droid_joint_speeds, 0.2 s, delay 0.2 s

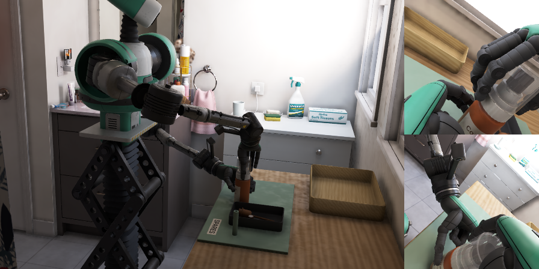R joints 80 38 -99 88 115 -53 -62, 440 -45 978, 0 -1 -100, -17 99 -1, 57, tips 15 11 124, 21 83 126, 4 83 126, -12 83 122, -28 85 109. L joints -8 12 -32 98 -32 -11 116, 438 -38 914, 40 -86 -32, -91 -42 -1, 45, tips 16 -17 124, 24 -77 126, 7 -77 126, -10 -43 56, -22 -42 51. Torso joints 390. Base. Camera 657 -1541 1529, -23 94 -27, 97 25 4

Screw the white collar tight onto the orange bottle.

[0.05, -0.85, -0.06, -1.05, -0.06, -1.38, -1.88, 0.40, 0.000, 0.000, 0.000, 0.000, 0.000, 0.000, 0.000, 0.000, 0.000, 0.000, 0.000, 0.000, 0.000, 0.000, 0.000, -0.01, -0.01, 0.00, -0.01, -0.01, 0.01, 0.00, 0.69, 0.000, 0.000, 0.000, 0.000, 0.000, 0.000, 0.000, 0.000, 0.000, 0.000, 0.000, 0.000, 0.000, 0.000, 0.000, 0.002, 0.000, 0.000, 0.00]
